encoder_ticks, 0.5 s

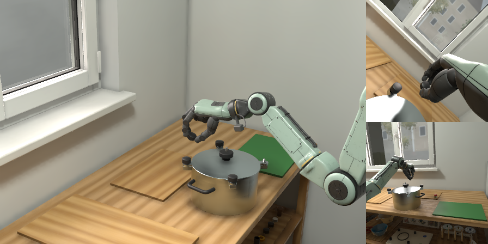R joints -3 5 118 18 -60 -23, 660 113 995, 48 11 -87, 78 39 49, 22, tips 20 33 149, 31 74 150, 8 74 150, -13 51 68. Torso joints 665. Base. Camera -448 1210 1662, 67 -64 -37, -68 -73 2
2011,2110,3394,2258,1369,1788,22,20,33,149,31,74,150,8,74,150,-13,51,68,665,0,0,2048

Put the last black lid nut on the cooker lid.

2232,2105,3558,2495,997,1608,7,20,43,147,30,69,149,8,70,148,-13,50,68,665,0,0,2048
